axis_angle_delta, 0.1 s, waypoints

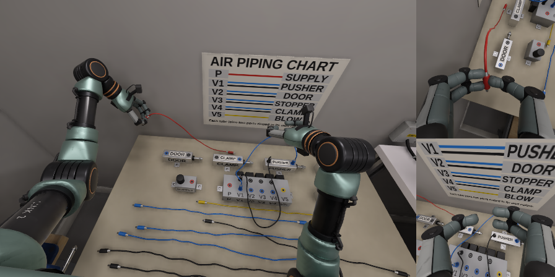R 557 -179 271, 83 23 -52, 26 -96 0, 21, tips 0 -20 129, 12 19 130, -12 18 130. L 630 298 194, 13 -46 -88, -96 -27 0, 4, tips 0 12 128, 12 -9 130, -12 -8 130. Base. Camera 133 9 675, 66 6 -75, 10 -100 0

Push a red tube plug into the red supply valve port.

right position: 0.0 -0.1 -0.1; rotation: -0.45 -0.13 -0.88 0.1; gripper: 2.2; thumb: 0.0 0.0 0.0; index: 0.0 0.0 0.0; middle: 0.0 0.0 0.0
left position: -0.6 0.2 6.0; rotation: -0.83 -0.28 0.48 14.0; gripper: 0.0; thumb: 0.0 -1.5 -1.0; index: 0.0 1.3 -0.8; middle: 0.0 1.2 -0.7
base: 0.0 0.0 0.0
